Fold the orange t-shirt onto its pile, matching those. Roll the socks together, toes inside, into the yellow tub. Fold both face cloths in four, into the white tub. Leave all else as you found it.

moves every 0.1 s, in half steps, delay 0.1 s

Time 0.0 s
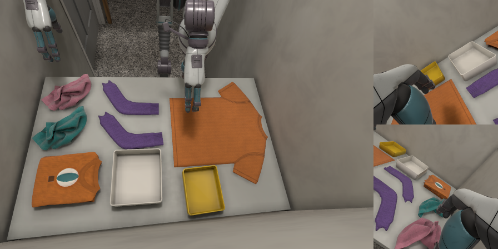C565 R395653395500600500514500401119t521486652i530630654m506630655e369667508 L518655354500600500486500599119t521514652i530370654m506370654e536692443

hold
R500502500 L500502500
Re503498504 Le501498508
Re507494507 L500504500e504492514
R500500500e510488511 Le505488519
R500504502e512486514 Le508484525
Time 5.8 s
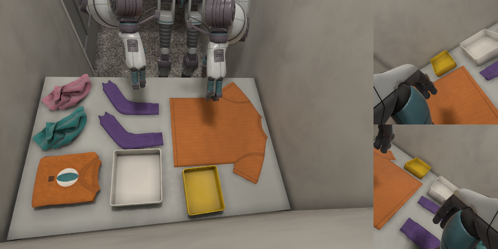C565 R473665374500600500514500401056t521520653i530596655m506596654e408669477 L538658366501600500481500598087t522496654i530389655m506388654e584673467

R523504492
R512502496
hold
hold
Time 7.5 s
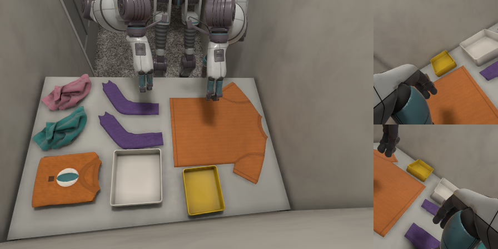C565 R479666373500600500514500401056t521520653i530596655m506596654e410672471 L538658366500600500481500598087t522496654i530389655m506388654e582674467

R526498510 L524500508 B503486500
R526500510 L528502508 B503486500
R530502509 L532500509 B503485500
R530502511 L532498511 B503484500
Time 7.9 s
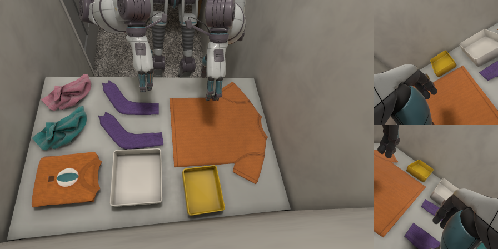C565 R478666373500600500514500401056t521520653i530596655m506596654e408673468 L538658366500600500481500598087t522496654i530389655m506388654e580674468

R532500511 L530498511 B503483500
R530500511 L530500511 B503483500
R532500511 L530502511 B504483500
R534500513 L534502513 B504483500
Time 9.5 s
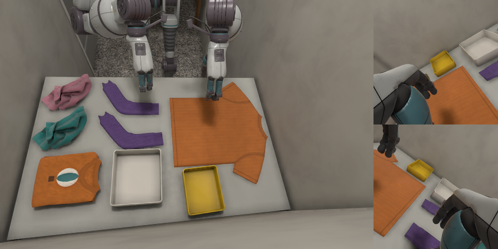C565 R478666373500600500514500401056t521520653i530596655m506596654e401678456 L537658366500600500481500598087t522496654i530389655m506388654e571675472

R524500508 L524500508 B502488500
R522498509 L524500508 B502488500
R519500507 L521500507 B502489500
R517502505 L517502505 B502490500
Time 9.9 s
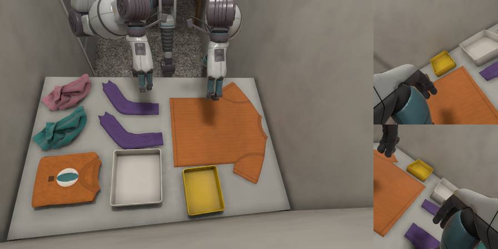C565 R478666373500600500514500401056t521520653i530596655m506596654e400679454 L537658366500600500481500598087t522496654i530389655m506388654e568675473

R515502506 L515500506 B502492500
R515500506 L513500506 B502493500
R513500504 L513500504 B501495500
R509500503 L509500503 B501496500
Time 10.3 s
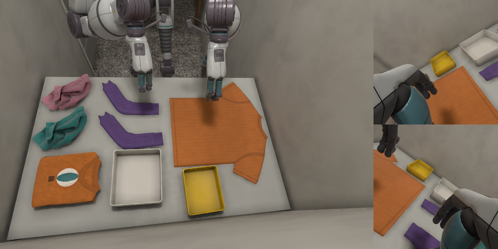C565 R478666373500600500514500401056t521520653i530596655m506596654e399679452 L537658366500600500481500598087t522496654i530389655m506388654e567674474

R505500503 L506500501 B501497500
R504500501
R502500500 L502500500
hold
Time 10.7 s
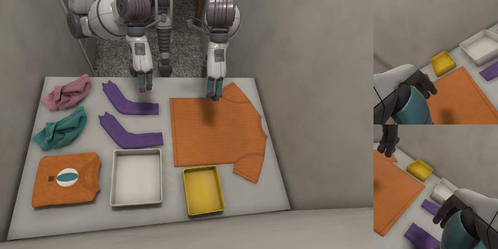C565 R478666372500600500514500401056t521520653i530596655m506596654e399680451 L537658366500600500481500598087t522496654i530389655m506388654e566674474

hold
hold
hold
hold
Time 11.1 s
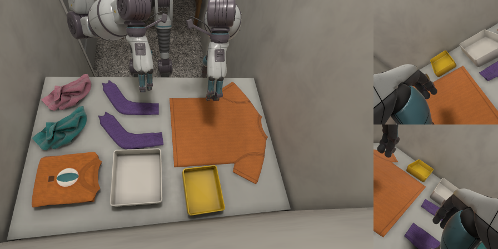C565 R478666373500600500514500401056t521520653i530596655m506596654e399680451 L538658366500600500481500598087t522496654i530389655m506388654e567674474

E512496
E535489
E559481
E569477
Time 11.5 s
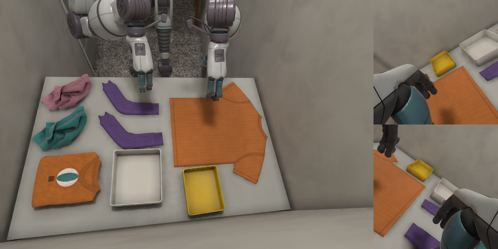C565 R478666372500600500514500401056t521520653i530596655m506596654e399680451 L537658366500600500481500598087t522496654i530389655m506388654e567674474

E556481
hold
hold
hold
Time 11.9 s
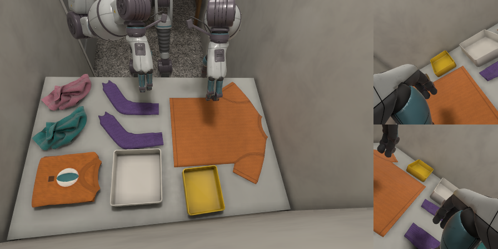C565 R478666372500600500514500401056t521520653i530596655m506596654e399680451 L537658366500600500481500598087t522496654i530389655m506388654e567674474

hold
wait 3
L502502500
L506506503
L513512508500500502500e493508519
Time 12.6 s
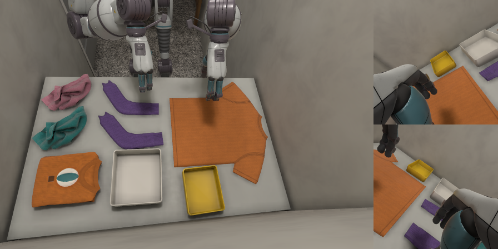C565 R478666372500600500514500401056t521520653i530596655m506596654e399680451 L538658366500600500481500598087t522496654i530389655m506388654e567674474

L520518513497500504500e485514534
L530526518497500504500e481518546
L537534524497500504500e482520558
L546542529497500504500e478520568
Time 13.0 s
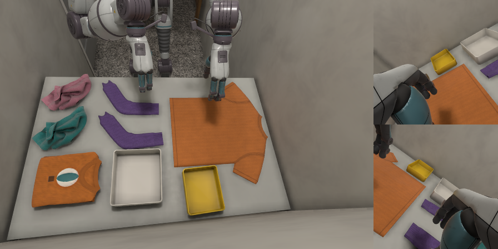C565 R478666372500600500514500401056t521520653i530596655m506596654e399680451 L540661367498600499481501598087t522496654i530389655m506388654e564677480

L555546536495498503500e477520577
L564548544496496501500e474518585
L569552552496496501500e473516589
L573548557496494499500e471510591
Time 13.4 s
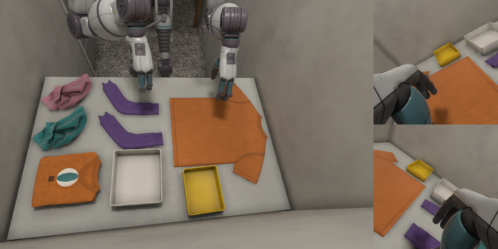C565 R478666372500600500514500401056t521520653i530596655m506596654e399680451 L552671375495600497480502598087t522496654i530389655m506388654e560681496

L574550561497494495500e473508591
L572544563497494493500e474502585
L567544564499494494500e474500579
L562534560499494494500e478496570
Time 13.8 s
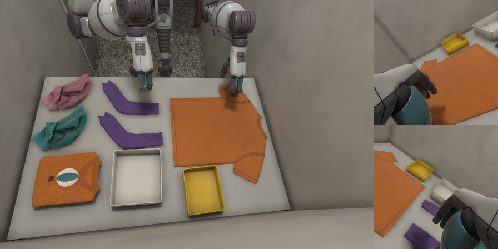C565 R478666373500600500514500401056t521520653i530596655m506596654e399680451 L567681387497600494476505597087t522496654i530389655m506388654e554682514

L553528552501494494500e482496558
L542522544501494494500e485496546
L528514530e489498531
L516508516
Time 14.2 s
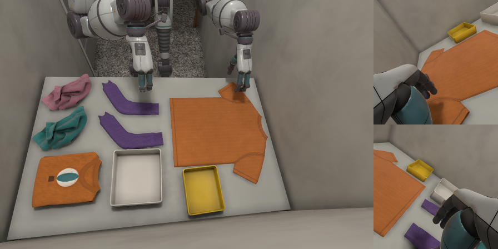C565 R478666373500600500514500401056t521520653i530596655m506596654e399679451 L579686398501600493472507596087t522496654i530389655m506388654e550682527

hold
hold
hold
R510508499t500502500i500497500m500498500 L500502500t500499500i500502500m500502500
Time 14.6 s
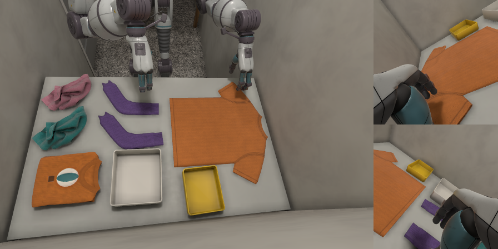C565 R478666372500600500514500401056t521520653i530596655m506596654e399680451 L581687400502600493472507596087t522496654i530389655m506388654e550681529

R520518501498500500500t500506500i500494500m500494500 L500504500t500496500i500505500m500506500
R530528500498502500500t500509500i500491500m500491500 L500508500t500492500i500508500m500509500
R536534501t500504500i500495500m500495500 L500508500t500490500i500510500m500510500
R546540501496502499500t500503500i500495500m500495500e510502503 L500510500t500490500i500511500m500511500
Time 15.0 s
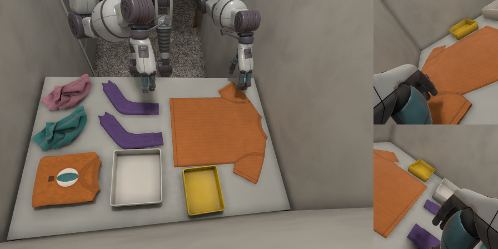C565 R481668372500600500514500401048t521524653i530592655m506592654e400680453 L581688400502600493472507596081t522493654i530392655m506392654e550681529

R553546500t500503500e494494487 L500510500t500491500i500511500m500511500
R557552498494502499500t500504500e500496488 L500512500t500491500i500511500m500511500
R559556500494504499500i500497500e518504503 L500512500t499491500i500505500m500505500
R560558503t500501500i500499500e530510514 L500514502t499491500i500505500m500505500
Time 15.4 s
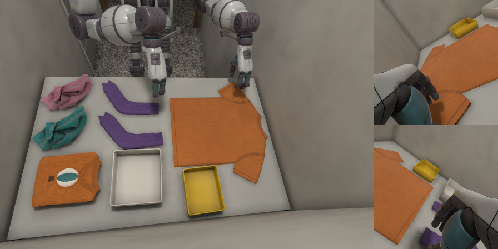C565 R491677372500600498513498401036t521529653i530585655m506586654e402680451 L581690400502600493472507596055t522481654i530406655m506406655e549681530

R558548502496502499500e532508515 L500510502t500496499i500505499m500503499
R548542501496502499500i500501500e526504514 L500510500t500500499i500502500m500501500
R540538502496502497500e523504511 L500510500t500499500m500501500
R530530500 L500506500t501493499i500504500m500502500
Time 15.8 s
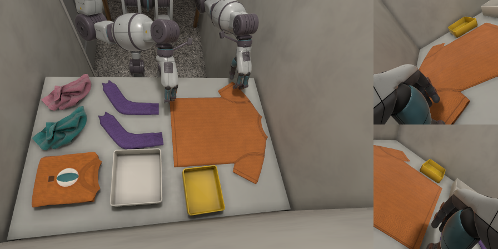C565 R504689372500600495510495401034t521531653i530584655m506585654e408681454 L581693400502600494472507596039t521473653i530414654m506413654e548681531

R524526501498500500500 L498506500t500500501i500501500m500501500
R514512500498500500500 Lt500499500i500501500
Lt500502500i500498500
R500500500
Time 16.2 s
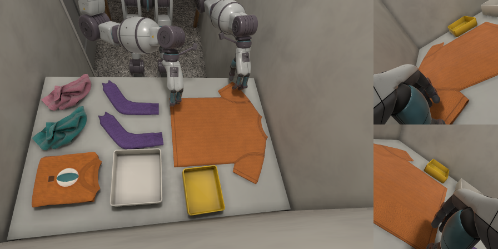C565 R509693372500600493510493401034t521531653i530585655m506585654e411682455 L581694400502600493472507596036t522470653i530415655m506414654e548681531

hold
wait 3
R502506500 L500508500
R504514501 L500514498
R506518501 L500518498
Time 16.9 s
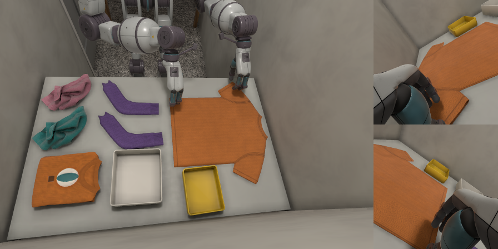C565 R509694372501600493510493401034t521531653i530585655m506585654e411682455 L581694400502600493472507596037t522471653i530414654m506414654e547681531

R506516499 L500516498
R506516501 L500518498
R504516501 L500516498
R504510501 L500510498
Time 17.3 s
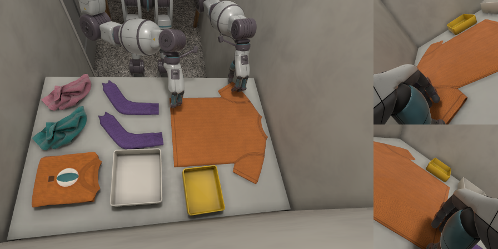C565 R510698372500600493510493401034t521531653i530585655m506585654e412682456 L581698400502600493472507596037t522471653i530414654m506414654e547681532

hold
R500500500
hold
R500502500
R500506500 L500504500
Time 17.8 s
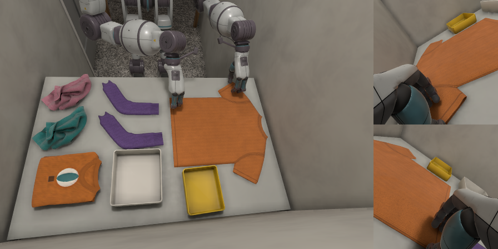C565 R511699372501600493510493401034t521531653i530585655m506585654e412682457 L581699399502600493472507596037t522471653i530414654m506414654e546681532

R500508500 L500508500
R500506500 L500508500
hold
hold
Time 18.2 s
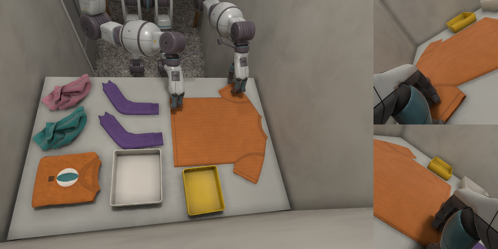C565 R511700372501600493510493401034t521531653i530585655m506585654e412683457 L581700399502600493472507596037t522471653i530414654m506414654e546681532

hold
R498504500 L500504500
R498506500 L500506500
R500506500
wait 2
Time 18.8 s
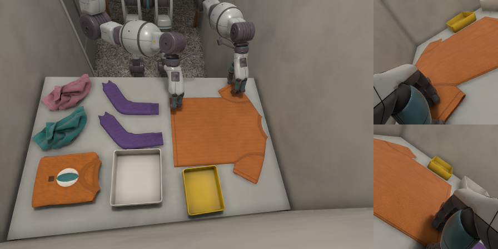C565 R511701372501600493510493401034t521531653i530585655m506585654e411683457 L581701399502600493472507596037t522471653i530414654m506414654e546681532

hold
R500506500t501500500 L500504500
R500508500 L500506500
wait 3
R500508498t501500501i500498500m500499500 L503504496t500500501i500501500m500501500
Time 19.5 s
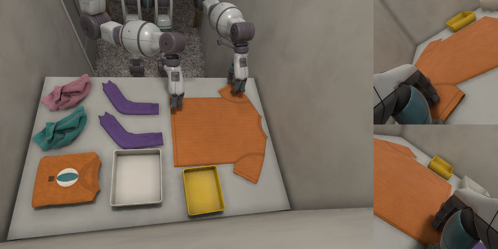C565 R511701373501600494510494401033t521532653i530585655m506585654e412683457 L581701400502600494472507596037t522470653i530414654m506414654e546681532

R501506496t501504500i500495500m500495500 Lt500497500i500505500m500504500
R501506494500500500500i500495500 L503504494502500500500t500496500
R501506492502500500500t500505500i500494500m500495500 L501504492t500495500i500505500m500504500
R501506492i500494500m500495500 Li500505500m500504500
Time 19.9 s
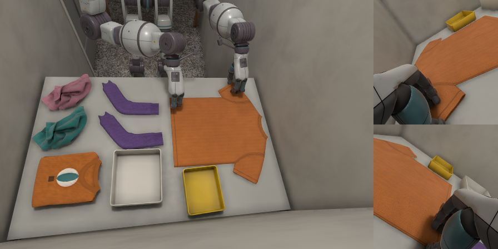C565 R511701372501600495510495401027t521533653i530580655m506581654e412683457 L581701399501600495472505596031t522469653i530418655m506417654e546681532

R501506492t500505500i500494500m500495500 L501502492502500500500t500496500i500505500m500504500
R501506494500500500500t500506500i500494500m500495500 L503502494t500496500i500505500m500504500
R501506494502500500500t500506500i500494500m500495500 L503502494t500495500i500505500m500504500
R501504494t500507500i500493500m500495500 L503502494502500500500t500496500i500505500m500504500
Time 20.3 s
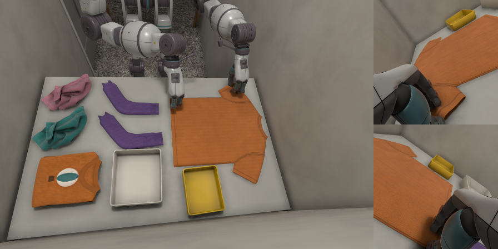C565 R511701371501600496510496401018t521536654i530574655m506575654e413682456 L581701398501600496472504596022t522465653i530423655m506422654e547682530

R499504494t501507499i500493499m500495500 L501502494t500495500i500505500m500505500
R501504494500500500500t500507499i500493499m500495500 L501500494502500500500t500495500i500506500m500505500
R501504494502500500500t500506500i500494500m500495500 L501500494t500495500i500506500m500505500
R501502496i500495500m500495500 L503500494502500500500t500495500i500506500m500505500
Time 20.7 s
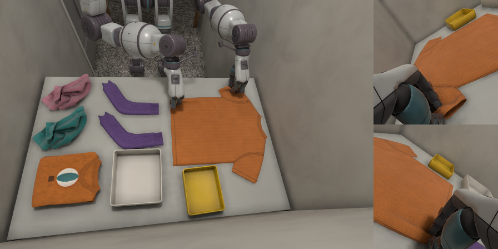C565 R511701370501600497510497401002t521544653i530565655m506568654e413682455 L581701397501600497472503596009t522459653i529431655m506428654e548682528

R501502496502500500500t500505500m500495500 Lt499495500i500506500m500505500
Rt500508499m500495500 L500500498t499495500i500506499m500505500
Rt501508498i500495498m500499499 Lt500495500m500505500
Rt502519494i499489496m500496498 Lt500493500m500505500
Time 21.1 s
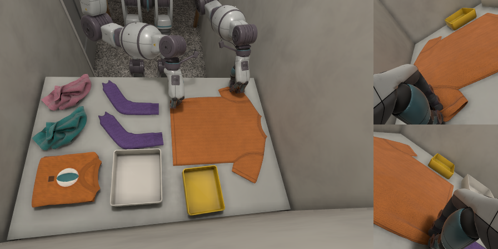C565 R511701369500600498510498400000t521545655i530563655m506563655e414682455 L582701396501600498472502596000t521455654i530436655m506434655e549682527

Rt503529489i499483493m500492496 L500502500t500496499m499500500
Rt504532487i499481491m501492496 Lt501486495i500511496m500504498
Rm501493496 Lt503476491i499518493m500507496
Rt504530488 Lt504469487i498522490m501509495
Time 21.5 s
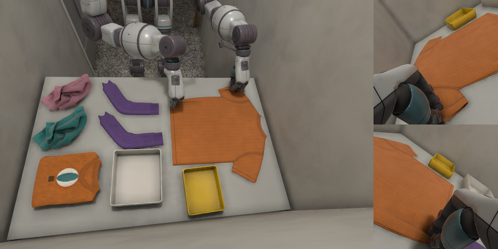C565 R511701369500600498510498400000t520547654i530562655m506561654e414682455 L581701396501600498472502596000t521453654i530436655m506437654e549682527

Li498522491m501508496
hold
Ri499480491 Lt503470488
hold
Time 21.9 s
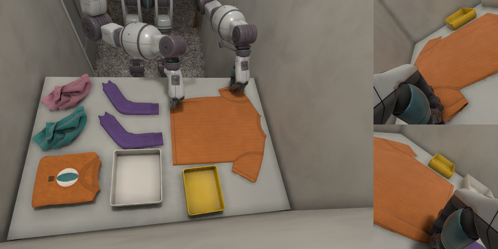C565 R511701370501600498510498400000t520548654i529563655m506562654e414682455 L581701396501600498472502596000t521453654i531438655m506439653e549682527

hold
R500498498 L500496498
R500494498 L501488496
R501488496502500500500 L501480494502502500500
R501484496 L503474494502504500500
R501482494e507494483 L503472492502504500500
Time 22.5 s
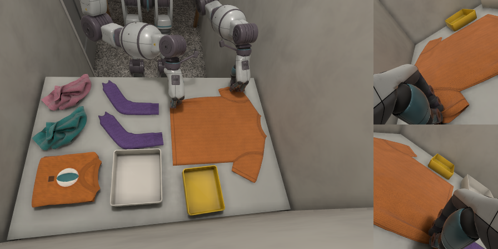C565 R511700369501600499510499400000t520548654i529563655m506562654e414682454 L581699396501600498473502596000t521453654i531437655m506439653e550682526

R501484496502502502500 L501474494502502502500
R501486496 L499478494502502502500
R501490496502500500500 L501482496
R500494498
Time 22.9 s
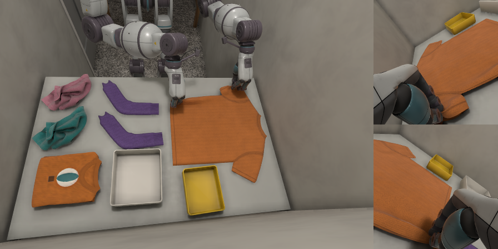C565 R511696368500600500509500400000t520548654i529563655m506562654e415681452 L582694395500600500475500597000t521453654i531438655m506439653e553682522

hold
L500500500
hold
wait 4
R500500498 L501494494502502500500
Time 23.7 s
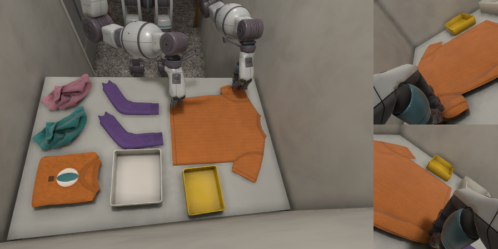C565 R511696368500600500509500400000t520548654i529563655m506562654e416681451 L582692394500600500475500597000t521453654i531438655m506439653e554681522

R501498496502500500500 L502486488
R501496494 L502482484502502500500
R501498492502500500500 L500484484502502500500
R501496492502500500500 L501482482502502500500
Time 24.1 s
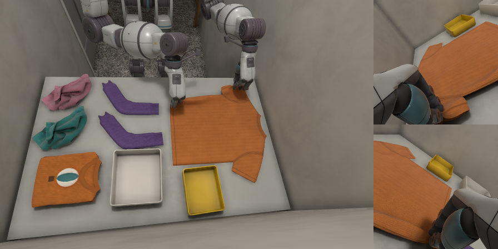C565 R511695367500600501509501400000t520548654i529563655m506562654e416681450 L582690392500600501476499597000t521453654i531437655m506439653e556681518

R499494492502500500500 L501478480502502500500
R499494490504500501500 L503478478504504501500
R501496490 L504476474e514498458
R502494488504500501500 L504476470504504503500
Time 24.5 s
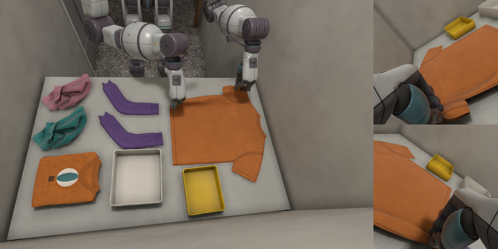C565 R511694366500600503509503400000t520548654i529563655m506562654e417680449 L582686389500600502478498597000t521453654i531437655m506439653e560681512

R502494488504500501500 L503476466504504503500
R502490486506500501500e502490474 L503472462506504501500
R502492486506500499500e495484463 L504474458508506501500
R501490482508500501500e494482459 L505470452508508501500
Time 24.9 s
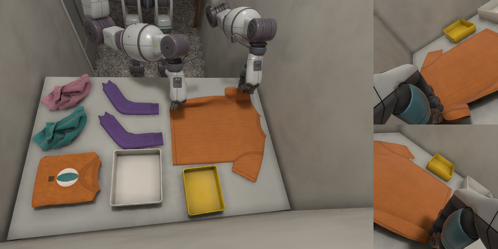C565 R512692363499600506509506401000t520548654i529563655m506562654e419679445 L583680381499600506481494598000t521453654i531437655m506439653e564680502

R501492480510500501500e500482460 L505470448508508501500
R501490478512500500500e502480456 L504472446510508501500
R501492480512500500500e500480458 L504476444512510502500
R501494480512500502500e500478458 L504484442512510502500
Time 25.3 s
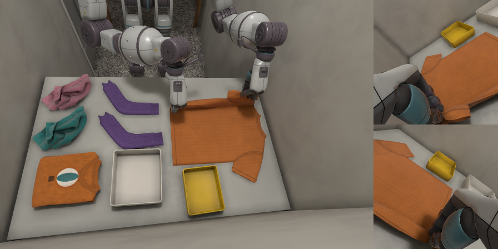C565 R512691360499599513509513401000t520548653i529563655m506562654e418675437 L584675371499599513487487598000t521453654i531437655m506439653e570676487

R501496480512500502500e502478460 L506494442512510502500
R501500478514500500500e503478462 L506508442512508502500
R501502478514500500500e503478462 L504516442514508502500
R501504478514500502500e503476462 L504526444514508500500
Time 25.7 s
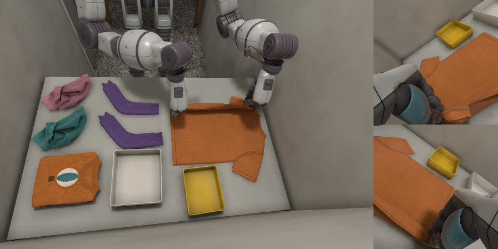C565 R512690356498598521509521403000t520548653i529563655m506562654e419671429 L585674361499598521493479597000t521453654i531437655m506439653e574670471

R501506480514500502500e503476464 L504530446512510500500
R501506482514500500500e501478468 L503532452512508500500
R500506488514500500500e500480472 L502532458510508499500
R499506490512502500500e500480474 L503530464510506499500
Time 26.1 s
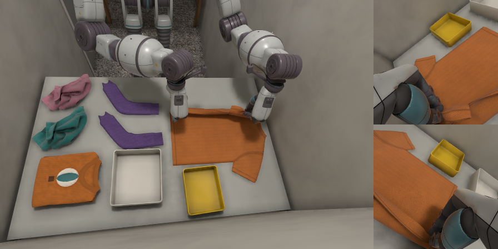C565 R513691352497595532509532406000t520548653i529563655m506562654e419666421 L586681349500594533500467594000t521452654i531437655m506439653e575664459

R501508490510502499500e498482473 L502528470510504499500
R501508490510500501500e498482475 L502526472508504499500
R501512494510500501500e497484477 L501530476508504499500
R501508492508500499500e495482479 L501526480508504499500
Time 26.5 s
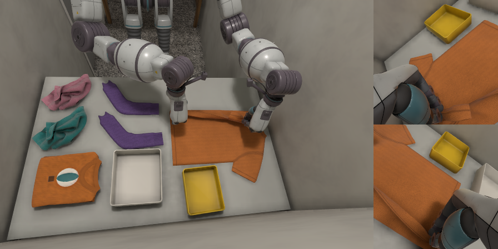C565 R513693351496592539509540409000t520548653i529563655m506562654e419662416 L587687343501592540503460592000t521452654i531437655m506439654e575661451

R501510496508500499500e495484481 L500524484506502499500
R501510496508500501500e494486483 L500524486506502501500
R499508496506500501500e494486483 L502524486506502501500
R499508496506500501500e492486483 L502520486504504499500
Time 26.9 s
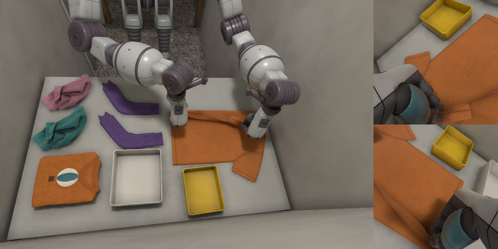C565 R513695350496590544508545411000t520548653i529563655m506562654e418659412 L587692340502589545505455589000t521452654i531437655m506439654e574658446

R499508496e492486485 L501520490504502499500
R500506498504500501500e495492491 L499514496
Re496496497
hold
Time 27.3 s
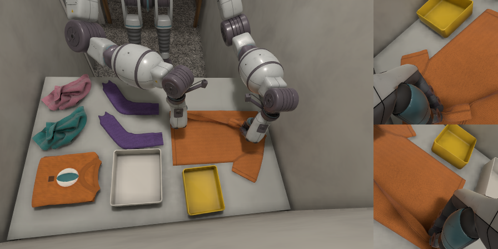C565 R513696350495588547508547412000t520548653i529563655m506562654e417656409 L587695338503588547505453588000t521452654i531437655m506439654e573656443

hold
hold
hold
R500502500e492496497 L500502502
R500504502e487490490 L499506506
